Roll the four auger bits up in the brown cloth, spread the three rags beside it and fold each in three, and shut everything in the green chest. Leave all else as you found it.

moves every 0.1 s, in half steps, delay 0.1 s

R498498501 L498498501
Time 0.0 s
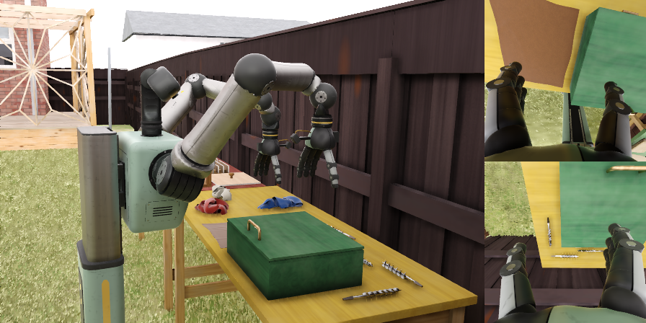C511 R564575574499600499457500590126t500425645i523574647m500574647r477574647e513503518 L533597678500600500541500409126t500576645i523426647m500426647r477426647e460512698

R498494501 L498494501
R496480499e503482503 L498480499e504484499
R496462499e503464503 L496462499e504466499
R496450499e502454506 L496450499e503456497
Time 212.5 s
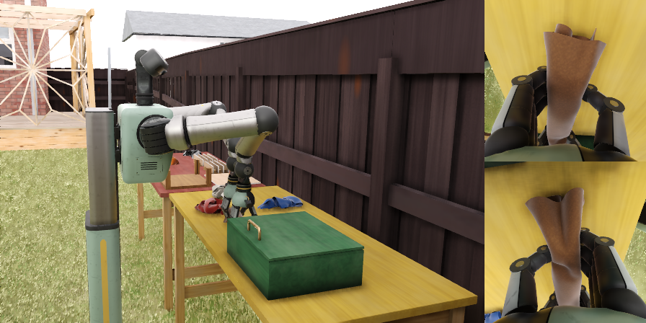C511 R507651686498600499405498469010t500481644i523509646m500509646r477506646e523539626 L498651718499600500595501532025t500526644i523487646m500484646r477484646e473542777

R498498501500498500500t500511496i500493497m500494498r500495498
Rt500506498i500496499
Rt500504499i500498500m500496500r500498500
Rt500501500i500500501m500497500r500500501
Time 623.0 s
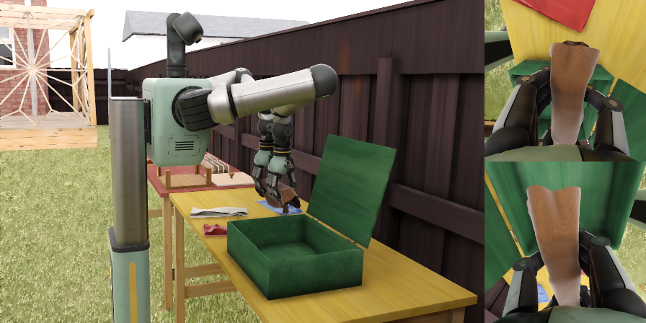C511 R541607639500600500406500466008t500482645i523505647m500507647r477508647e561506574 L530606670500600500594500533021t500524645i523492645m500486647r477486646e503506732

B498491500
B498490500
B498490500
B498490500
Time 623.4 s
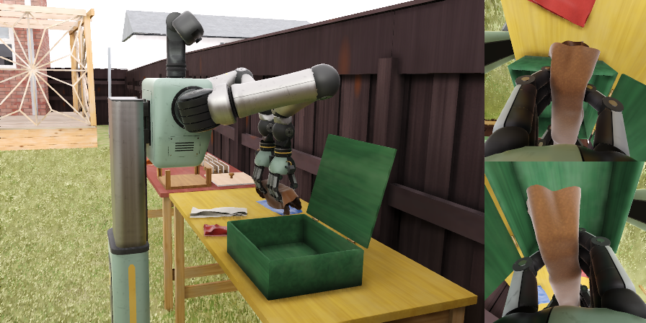C511 R541607635500600500406500466008t500482645i523505647m500507647r477508647e561506569 L530606666500600500594500533021t500524645i523492645m500486647r477486646e503506727

B498490500
B498490500
B498490500
B498491500
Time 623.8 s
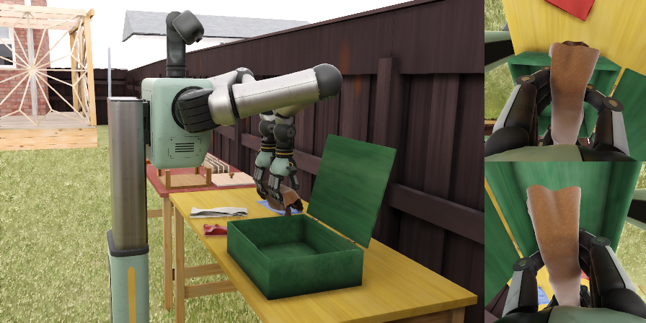C511 R542607630500600500406500466008t500482645i523505647m500507647r477508647e562506565 L531606662500600500594500533021t500524645i523492645m500486647r477486646e504506723

B498492500
B498492500
B499493500
B499494500
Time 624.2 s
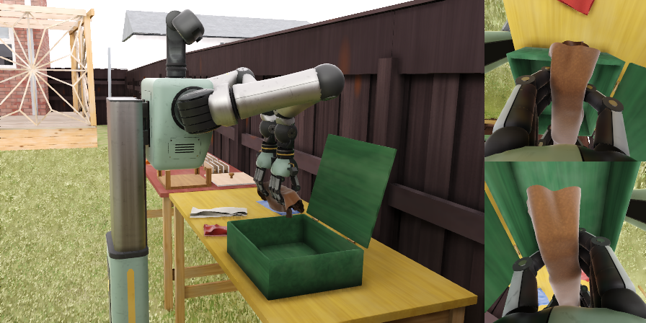C511 R543607626500600500406500466008t500482645i523505647m500507647r477508647e563506562 L532606658500600500594500533021t500524645i523492645m500486647r477486646e505506720

B499496500
B499497500
B500498500
hold
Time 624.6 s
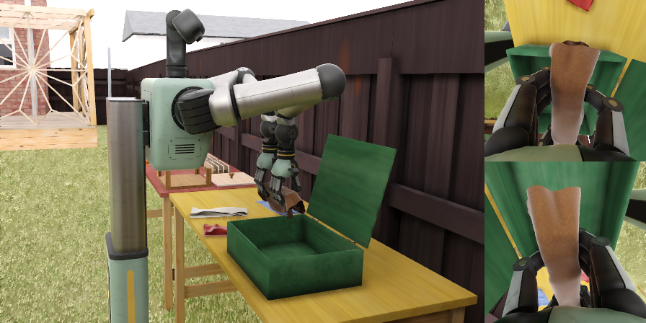C511 R543607625500600500406500466008t500482645i523505647m500507647r477508647e563506560 L532606656500600500594500533021t500524645i523492645m500486647r477486646e505506718

B500499500
B500498500
B499497500
B499496500
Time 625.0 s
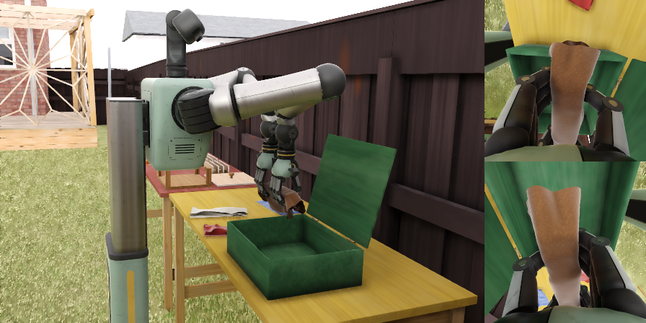C511 R543607624500600500406500466008t500482645i523505647m500507647r477508647e563506559 L532606656500600500594500533021t500524645i523492645m500486647r477486646e505506717

B499495500
B499493500
B498492500
B498492500
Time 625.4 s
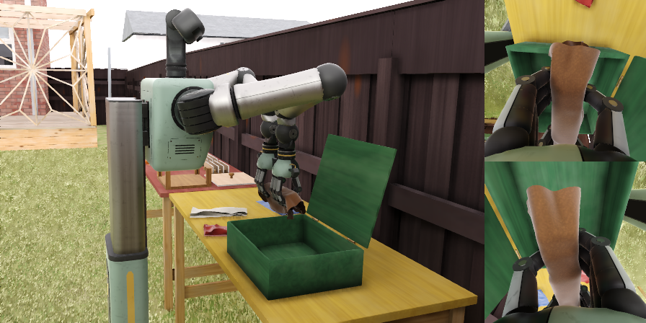C511 R544607622500600500406500466008t500482645i523505647m500507647r477508647e563506557 L532606653500600500594500533021t500524645i523492645m500486647r477486646e505506714

B498491500
B498490500
B498490500
B498490499
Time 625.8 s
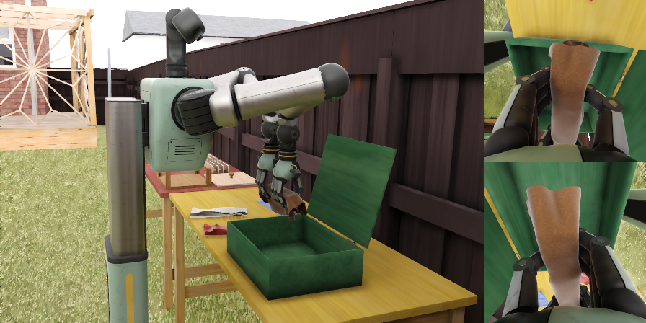C511 R544607617500600500406500466008t500482645i523505647m500507647r477508647e564506552 L533606649500600500594500533021t500524645i523492645m500486647r477486646e506506710

B498490500
B498490500
B498490500
B498490500
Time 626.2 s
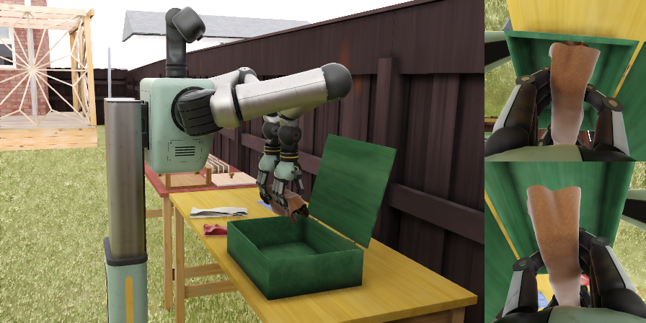C511 R545607613500600500406500466008t500482645i523505647m500507647r477508647e565506548 L534606645500600500594500533021t500524645i523492645m500486647r477486646e507506706

B498491500
B498492500
B498492500
B499493500
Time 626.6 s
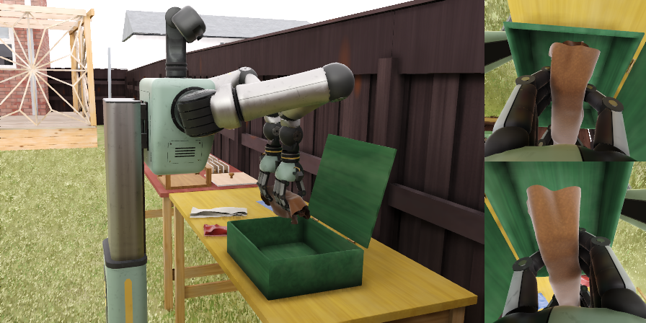C511 R545607609500600500406500466008t500482645i523505647m500507647r477508647e565506544 L534606641500600500594500533021t500524645i523492645m500486647r477486646e507506702

B499495500
B499496500
B499497500
B500498500
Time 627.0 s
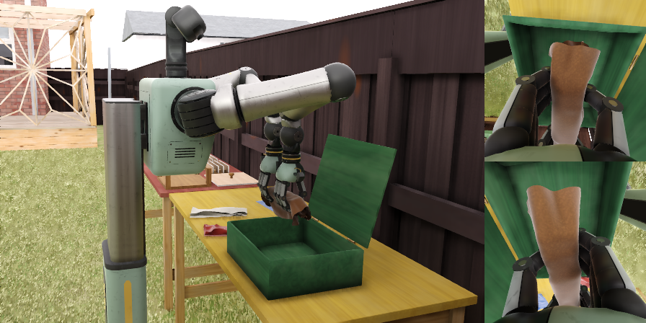C511 R546607607500600500406500466008t500482645i523505647m500507647r477508647e565506542 L535606638500600500594500533021t500524645i523492645m500486647r477486646e507506700

hold
B500498500
B499497500
B499495500
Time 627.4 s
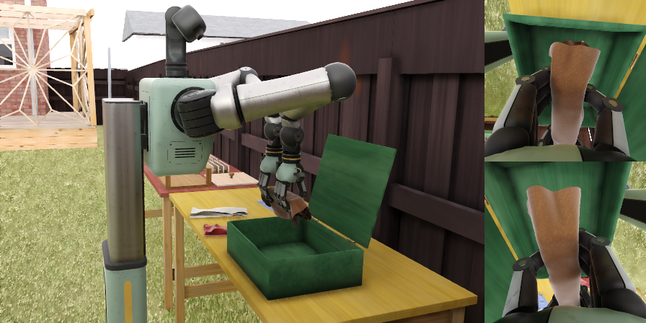C511 R546607606500600500406500466008t500482645i523505647m500507647r477508647e566506541 L535606638500600500594500533021t500524645i523492645m500486647r477486646e508506699

B499493500
B498492500
B498491500
B498490500
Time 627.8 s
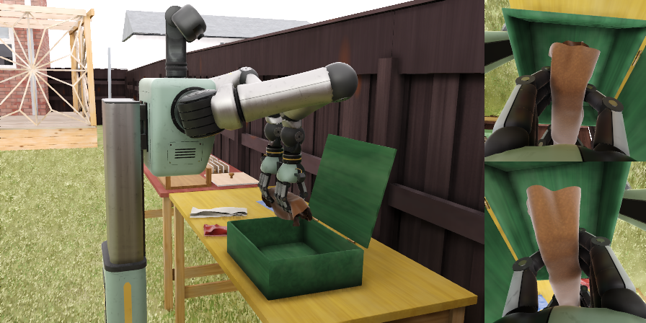C511 R546607603500600500406500466008t500482645i523505647m500507647r477508647e566506538 L535606635500600500594500533021t500524645i523492645m500486647r477486646e508506696

B498490500
B498491500
B498493500
B499494500
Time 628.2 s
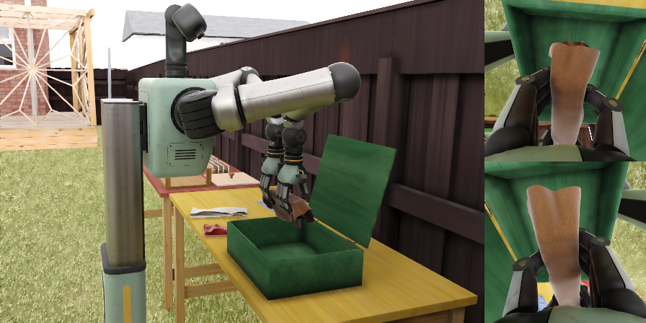C511 R547607599500600500406500466008t500482645i523505647m500507647r477508647e567506534 L536606630500600500594500533021t500524645i523492645m500486647r477486646e509506692

B499495500
hold
hold
hold
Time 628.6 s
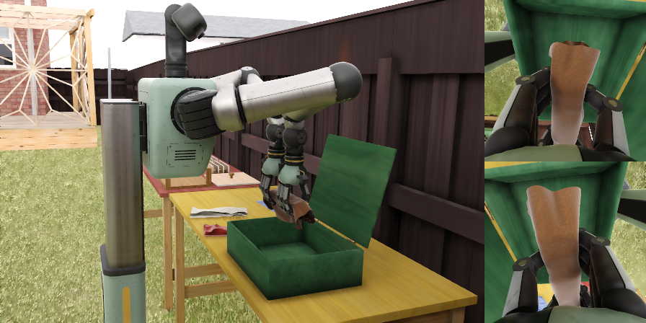C511 R547607597500600500406500466008t500482645i523505647m500507647r477508647e567506533 L536606629500600500594500533021t500524645i523492645m500486647r477486646e509506691

hold
hold
hold
hold
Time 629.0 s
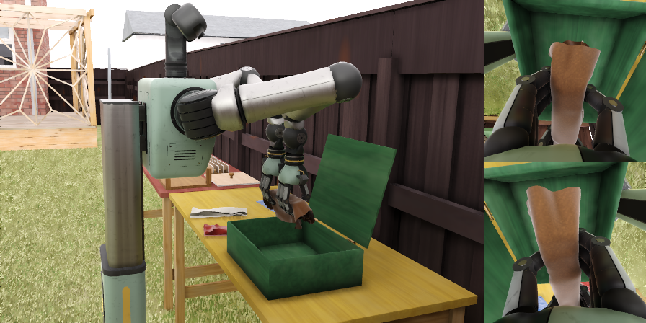C511 R547607597500600500406500466008t500482645i523505647m500507647r477508647e567506533 L536606629500600500594500533021t500524645i523492645m500486647r477486646e509506691

hold
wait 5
R498502501 L496502501
R497510503 L495508503500498500500
R497522503 L497520503
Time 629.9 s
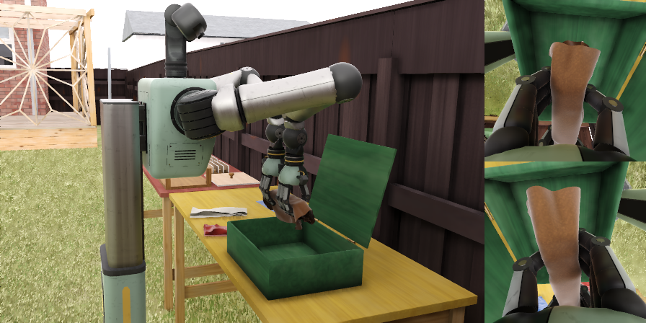C511 R547608598500600500406500466008t500482645i523505647m500507647r477509647e567507533 L536607629500600500594500533021t500524645i523492645m500486647r477486646e509506691

R499530502 L501530502
R500540500 L500542500
R502550499 L500550500
R502556499499500498500t500502499 L500556500
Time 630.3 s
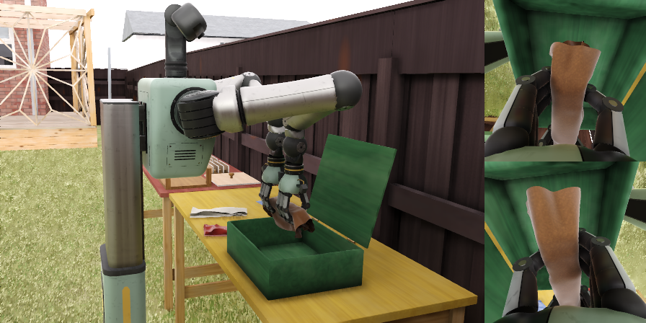C511 R547617598500600500406500466008t500482646i523505647m500507647r477509647e568513535 L536617630500600500594500533021t500525645i523492645m500486647r477486646e511513691

R500558500 L500558500t500485495
R498560499 L498560501
R498560499e501540512 L498558499e512536489
R496558499e501536512 L496556499
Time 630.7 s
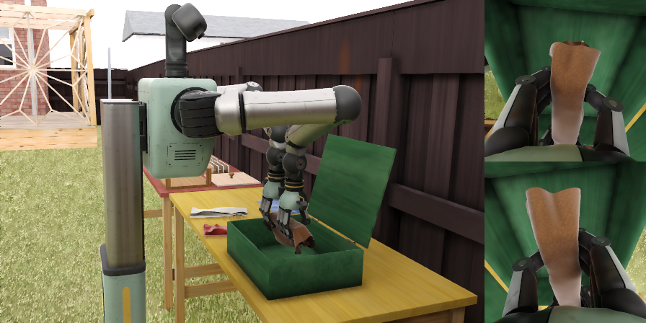C511 R548631598500600500406500466008t500482645i523505647m500507647r477509647e569522538 L536630630499600500594501534021t500524645i523493645m500486647r477486646e513521689

R495554497e501534510 L496554499
R493548498 L493550498
R491544496 L493544496
R491540496 L489538497
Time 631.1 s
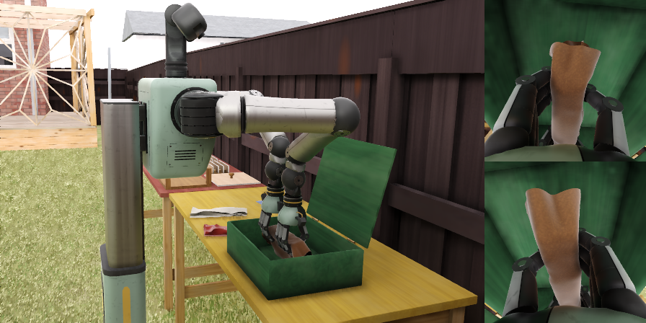C511 R547642598500600500406500466008t500481645i523505647m500507647r477509647e569530541 L536642629500600500594500534021t500524645i523493645m500486647r477486646e515529687

R486536495 L486534495
R484530494 L484528494
R481524492 L481524492
R480522493 L480522493
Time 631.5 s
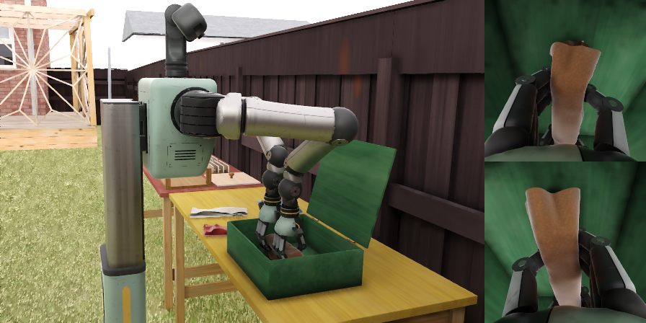C511 R544650597500600500406500467008t500481645i523505647m500507647r477509647e568535542 L533649628500600500594500534021t500524645i523493645m500486647r477486646e515535686

R480518493 L481518492
R480514493 L481516492
R482512494 L482512494
R486510495 L486508495
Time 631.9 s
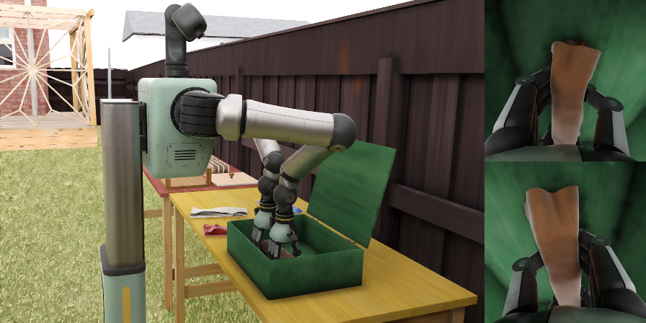C511 R540654596500600500406500466008t500481645i523505647m500507647r477509647e568539542 L529653627500600500594500534021t500524645i523493645m500486647r477486646e515538686

R488506495 L488506495
R491502496 L491502496
hold
hold
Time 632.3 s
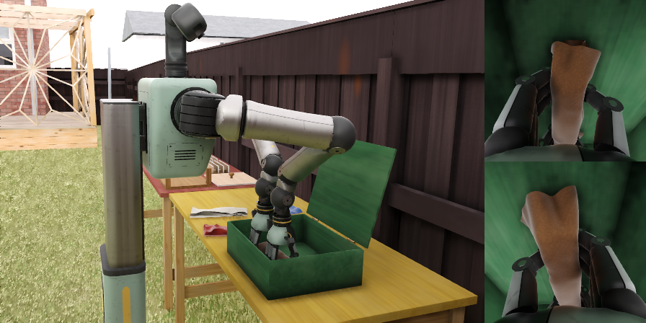C511 R539655595500600500406500467008t500481645i523505647m500507647r477509647e567540542 L527654627500600500594500534021t500524645i523493645m500486647r477486646e515539686

hold
hold
hold
L499498498
hold
hold
L499496498
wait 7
R498498499 L498498499
R497500497 L498500499
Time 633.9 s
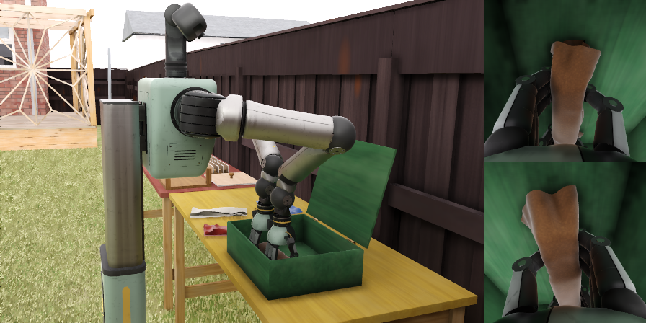C511 R539655595500600500406500467008t500481645i523505647m500507647r477509647e567540542 L528654626500600500594500534021t500524645i523493645m500486647r477486646e515539685

R497504497 L498504499
R497504497 L496504499
R496504499 L496504499
R496504499 L496504499
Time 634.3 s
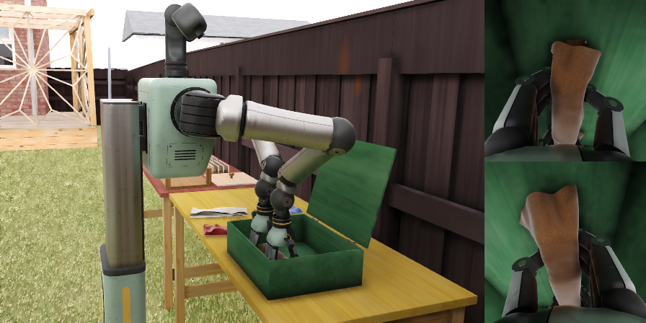C511 R538656595500600500406500466008t500481645i523505647m500507647r477509647e567541542 L527656626500600500594500534021t500524645i523493645m500486647r477486646e515540685

R496506499 L498504499
R498506499 L498504499
R498498499 L498498499
hold
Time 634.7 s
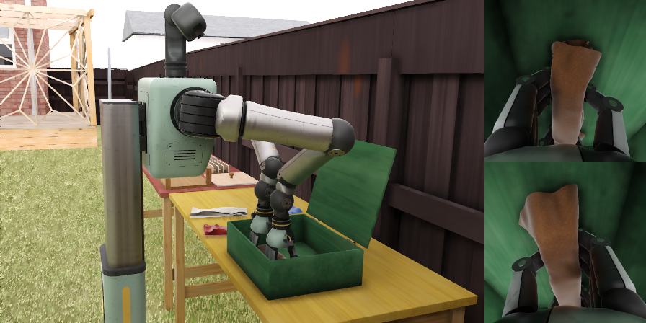C511 R538657595500600500406501466008t500482645i523505647m500507647r477509647e567541542 L527656626500600500594500534021t500524644i523493645m500486647r477486646e515541685

hold
hold
hold
hold
hold
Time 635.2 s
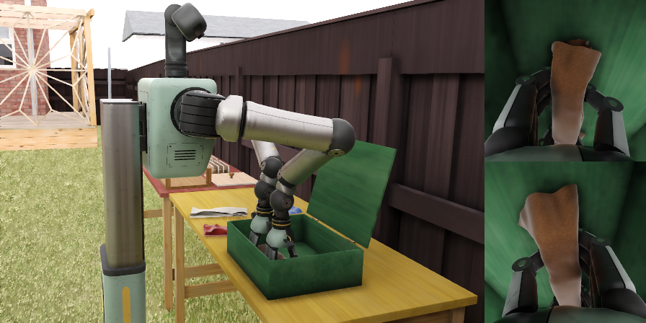C511 R538657595500600500406500466008t500482645i523505647m500507647r477509647e567541542 L527656626500600500594500534021t500524644i523493645m500486647r477486646e515541685

Ri500499500
Rt500495501i500509502m500508501r500507501 Lt500494498i500494501m500501499r500500499
Rt500480501i500527502m500523502r500520502 Lt500512501i500479503m500481501r500480501
Rt500469500i500540500m500537500r500533501 Lt500525501i500463503m500472501r500471502
Rt500469499i500534499r500537498 Lt500529500m500467499r500466499
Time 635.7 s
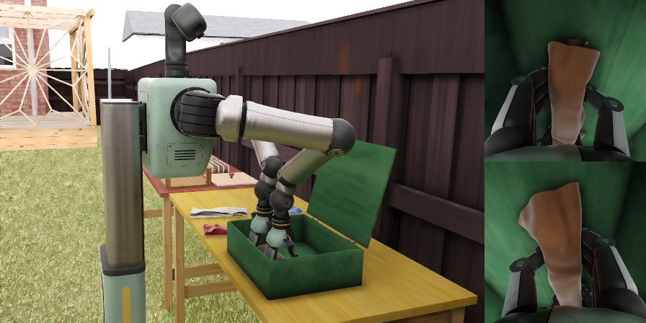C511 R538657595500600500406500467039t500468646i523525649m500525649r477524649e567541542 L527656626500600500594500534042t500532645i523475648m500472648r477472648e515541685

Ri500526498m500525498r500532497 Lt500521500i500478500m500478499r500478499
Rt500490499i500515498m500519497r500523496 Lt500511499i500487498m500488498
Ri500507499r500507499 Lm500496499
Ri500502500m500504500r500498501 Lt500501500
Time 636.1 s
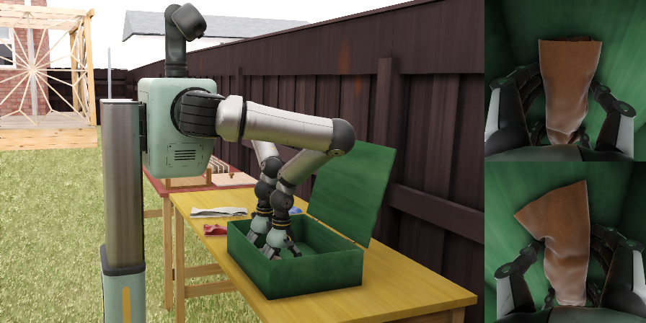C511 R538657595500600500406500467086t500449645i523550647m500553646r477556645e567541542 L527656626500600500594500534084t500552645i523452647m500450647r477450647e515541685

Rm500498500r500495501
Rm500496501r500496501
hold
L500498500
hold
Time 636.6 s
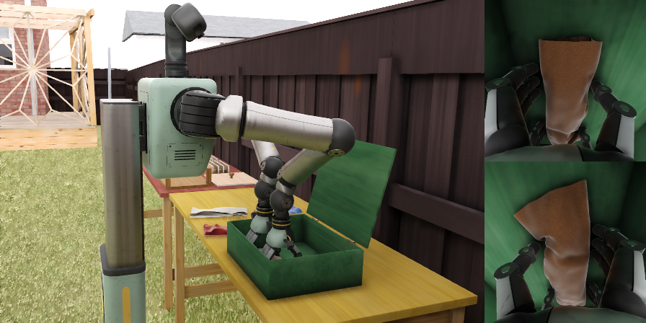C511 R538657595500600500406500467084t500449645i523550647m500551647r477551647e567541542 L527656626500600500594500534084t500552645i523450647m500450647r477450647e515541685

hold
hold
R500496500
hold
L498496501
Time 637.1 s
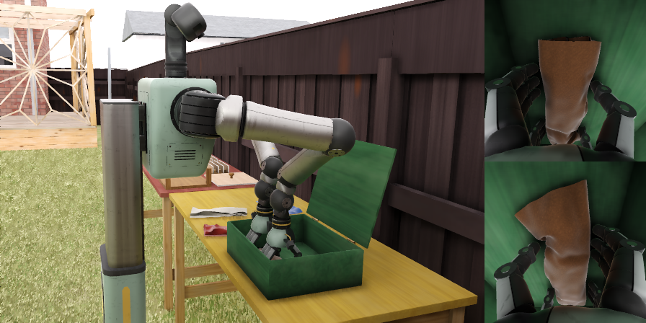C511 R538657595500600500406500467084t500449645i523550647m500550647r477550647e567541542 L527656626500600500594500534084t500552645i523450647m500450647r477450647e515541685

hold
hold
L499498498
hold
hold
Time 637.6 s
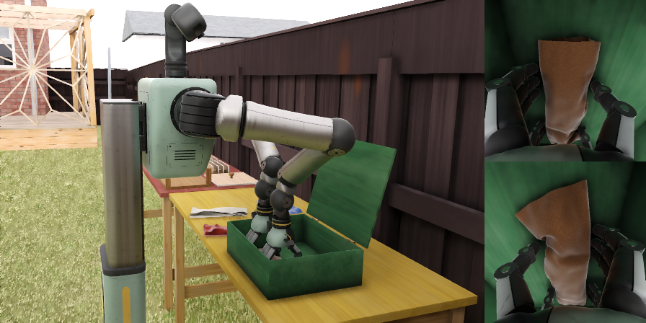C511 R538657595500600500406500467084t500449645i523550647m500550647r477550647e567541542 L527656626500600500594500534084t500552645i523450647m500450646r477450647e515540685

R499496498
hold
R498498501
hold
hold
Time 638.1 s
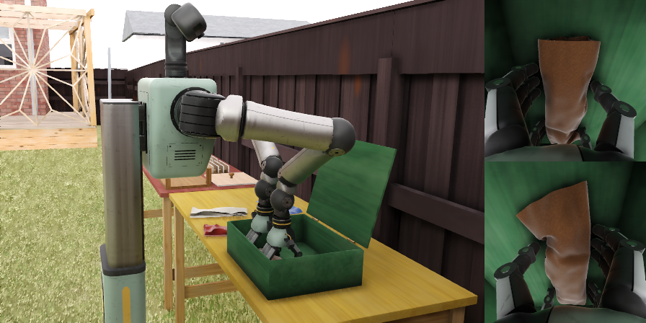C511 R539656595500600500406500467084t500449645i523550647m500550647r477550647e567541542 L527656626500600500594500534084t500552645i523450647m500450646r477450647e515540685

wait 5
R500498500t500496500i500504500m500504500r500504500 L500498500t500502500i500497500m500497500r500497500
R500496500 L500496500t500504500i500496500m500496500r500496500
R500494500 L500494500
R499494498 L498494501
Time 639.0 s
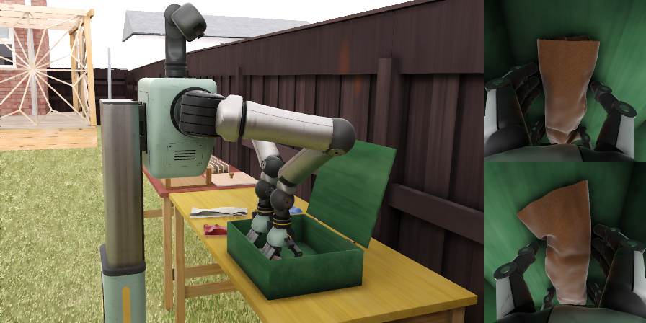C511 R539656595500600500406500467089t500446645i523553647m500553647r477553647e567541542 L528655626500600500594500534089t500554645i523448647m500447647r477447647e515540685

R499490498 L498490501
R500486500 L500486500
R498480501 L500480500
R498476501 L499474498
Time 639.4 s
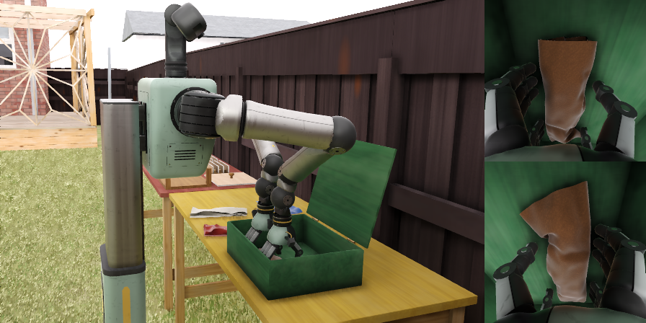C511 R539654595500600500406500467091t500445645i523554647m500554647r477554647e568539541 L528653626500600500594500534091t500555645i523447647m500446647r477446647e515538686

R500466500 L500466500
R502458501 L501460502
R501452502 L500452500
R501446502 L502446499
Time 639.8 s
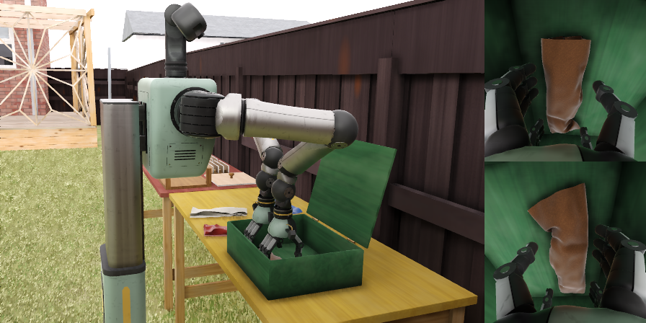C511 R540646595500600500406500467091t500445645i523554647m500554647r477554647e568533540 L528646627500600500594500534091t500555645i523447647m500446647r477446647e514533688

R502440501 L502440501
R504436501 L502436501
R502434501e500450494 L502434501e495448505
R501440502 L502438501e495452503
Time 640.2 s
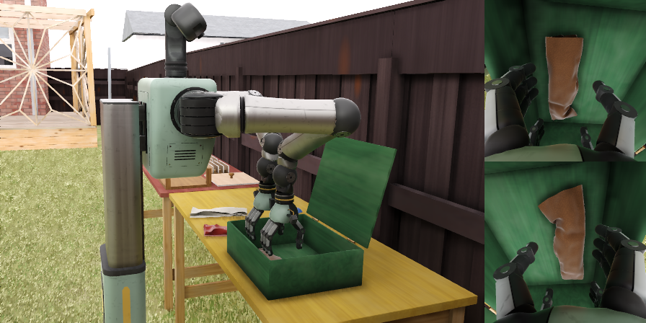C511 R541633595500600500406500467091t500445645i523554647m500554647r477554647e569524538 L529633627500600500594500534092t500555645i523447647m500446647r477446647e513523689

R501460502 L502460499
R500486500499500502500
hold
hold
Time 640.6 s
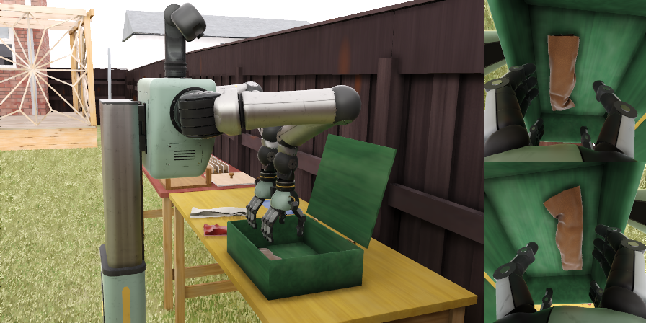C511 R541627596500600500406500466091t500445645i523554647m500554647r477554647e569520538 L530626627500600500594500534092t500555645i523447647m500446647r477446647e513520690

hold
hold
L496498499
L496500499
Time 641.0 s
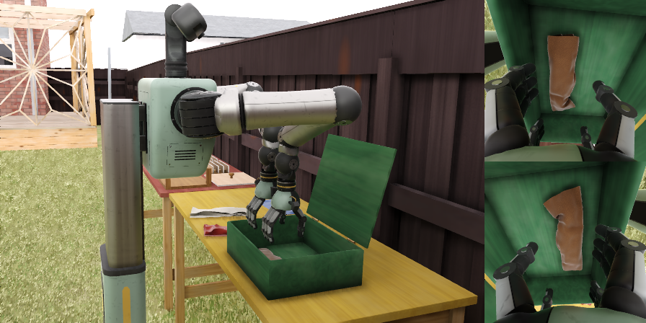C511 R541627596499600500406499466091t500445645i523554647m500554647r477554647e569521538 L530626627500600500594500534092t500555645i523447647m500446647r477446647e513520690

hold
hold
hold
R500492500500506500500t500506500i500497500m500497500r500497500 L498492501499486498500t500494500i500503500m500504500r500503500
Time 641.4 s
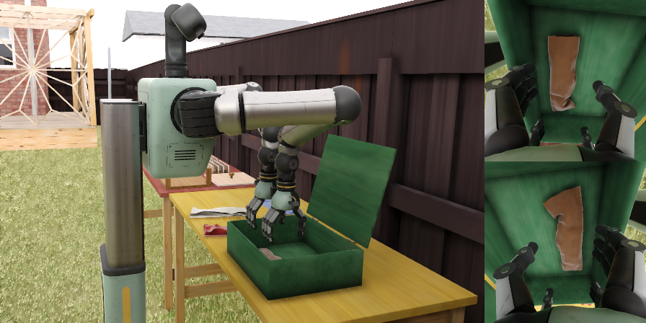C511 R541627596499600500406499466091t500445645i523554647m500554647r477554647e569521538 L530626627500600500594500534092t500555645i523447647m500446647r477446647e513520690

R505486503500512500500t500509500i500494500m500494500r500494500 L498486501501470498500t500490500i500507500m500507500r500506500
R507482504499516498500t500512500i500491500m500490500r500490500 L501482502502464499500t500488500i500510500m500510500r500509500
R510482506499516498500i500489500m500489500r500489500 L502482501500464500500t500491500i500511500m500511500r500511500
R510482506502514499500i500488500m500488500r500488500 L502482501500462500500i500512500m500512500r500511500
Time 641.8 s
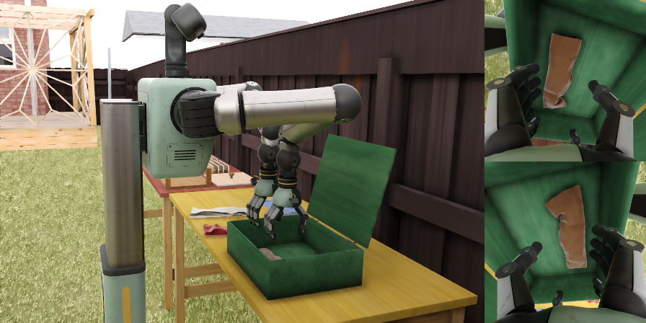C511 R543624597500600499403500477072t500455645i523546647m500545647r477545647e569519537 L530623628501600500583499556072t500545645i523456647m500456646r477455647e512519691

R510482506502514499500t500504500i500488500m500488500r500488500 L501482502500464500500t500496500i500512500m500512500r500512500
R512482505500516500500t500504500i500489500m500489500r500489500 L502482501500464500500t500495500i500510500m500506500r500511500
R514482507500516500500t500506500i500495500m500495500r500495500 L501482502500464500500t500494500i500505500m500505500r500505500
R515482509500516500500t500508500i500496500m500496500r500496500 L501482504500464500500t500491500i500503500m500504500r500504500e496488501
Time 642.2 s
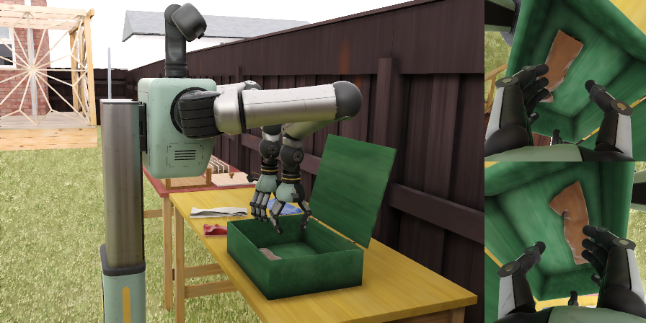C511 R546620598500600500401500488056t500459645i523533647m500533647r477533647e569517536 L531620628500600500565500576058t500540645i523467647m500465647r477467647e511518692

R515480509500516500500t500505500 L503482503499464498500t500495500e497476497
R515480509500514500500t500505500 L503482503499464498500t500495500e497468497
R515482509500514500500i500498500m500498500r500498500 L501482502500464500500i500502500r500502500e496478501
R517484508500516500500t500507498i500495499m500496499r500496499e497486505 L502484501500462500500t500493498i500504499m500504499r500504499e496490501
